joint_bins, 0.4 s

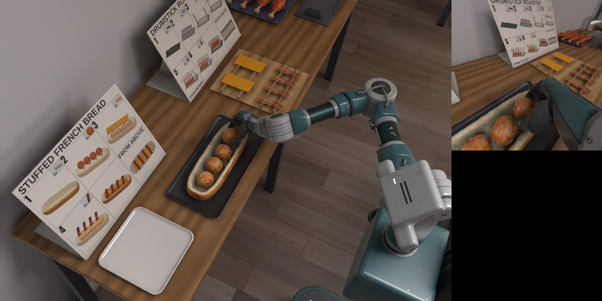R joints 88 66 -90 117 -139 75 -53, 594 -254 66, 47 31 -83, 55 -84 0, 29, tips 15 16 124, 15 75 125, 6 45 63, -10 42 56, -22 42 51. Torso joints 596. Base. Camera 227 545 1212, 25 -52 -82, -88 -47 3

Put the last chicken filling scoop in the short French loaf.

122 127 126 127 121 124 132 38 129 128 129 128 128 128 128 128 128 128 129 127 128 128 128 128 128 128 128
